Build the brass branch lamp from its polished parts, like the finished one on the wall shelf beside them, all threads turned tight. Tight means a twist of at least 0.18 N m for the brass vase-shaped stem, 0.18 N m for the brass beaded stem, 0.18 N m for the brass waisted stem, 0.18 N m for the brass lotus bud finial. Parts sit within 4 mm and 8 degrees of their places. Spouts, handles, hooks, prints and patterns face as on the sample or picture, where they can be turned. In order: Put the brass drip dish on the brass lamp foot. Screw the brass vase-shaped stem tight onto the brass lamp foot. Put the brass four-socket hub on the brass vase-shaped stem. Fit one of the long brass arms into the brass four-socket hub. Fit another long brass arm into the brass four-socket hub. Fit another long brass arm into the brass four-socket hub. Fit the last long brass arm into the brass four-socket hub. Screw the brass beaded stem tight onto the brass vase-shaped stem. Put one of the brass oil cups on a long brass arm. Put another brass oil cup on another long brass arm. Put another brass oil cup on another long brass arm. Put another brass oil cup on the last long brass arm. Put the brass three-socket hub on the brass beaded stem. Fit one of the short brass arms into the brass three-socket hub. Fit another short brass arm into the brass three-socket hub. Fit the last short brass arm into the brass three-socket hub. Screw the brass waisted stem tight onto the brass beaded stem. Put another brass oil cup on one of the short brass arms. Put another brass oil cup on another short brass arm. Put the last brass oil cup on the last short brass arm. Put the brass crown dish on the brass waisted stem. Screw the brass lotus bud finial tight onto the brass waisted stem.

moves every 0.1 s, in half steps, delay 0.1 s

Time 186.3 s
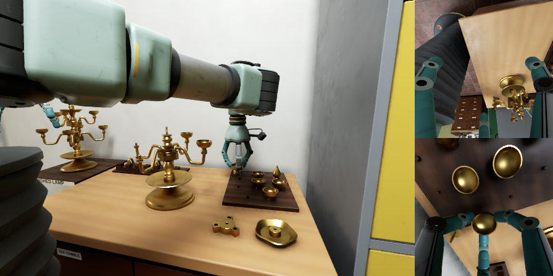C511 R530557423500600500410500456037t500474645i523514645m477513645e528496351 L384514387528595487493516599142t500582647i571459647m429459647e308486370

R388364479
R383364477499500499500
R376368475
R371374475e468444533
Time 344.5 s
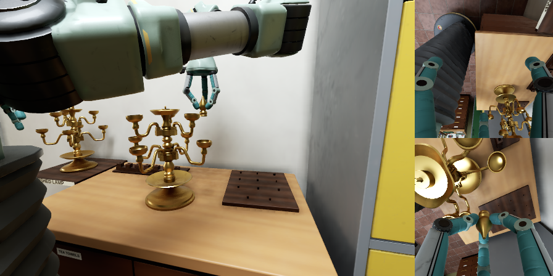C511 R498502402500600501590500544022t500482646i516510645m483509645e537467347 L366514380530595493472516595142t500582647i571459647m429459647e296487347

R370434468499388501500
R396464473499410501500
R424488480500434500500
R455504487500462500500
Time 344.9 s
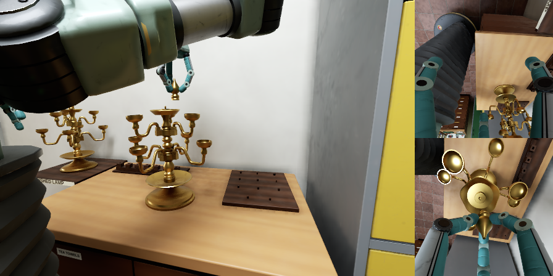C511 R479491397500600500550500587022t500482646i516510645m483509645e529456353 L366514380530595493472516595142t500582647i571459647m429459647e296487347

R476508492
R490506495
hold
hold
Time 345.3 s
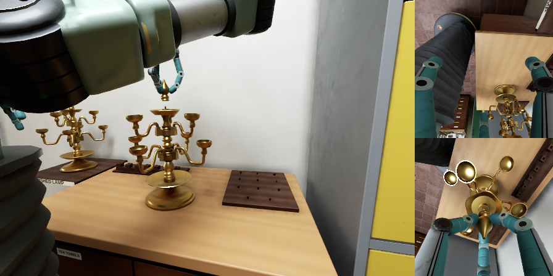C511 R473492396500600500535500594022t500482646i516510645m483509645e526455355 L366514380530595493472515595142t500582647i571459647m429459647e296487347

hold
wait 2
R499498496
R497502494
R497506494
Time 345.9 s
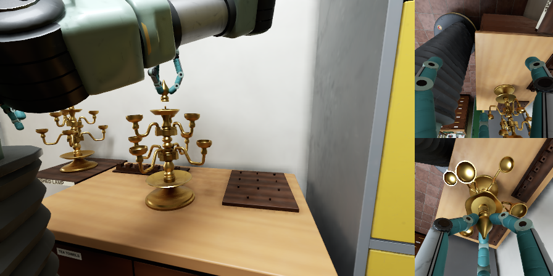C511 R473492396500600500535500594022t500482646i516510645m483509645e527455355 L366514380530595493472515595142t500582647i571459647m429459647e296487347

R497510494500498500500
R499512496
R499514496
R497512497
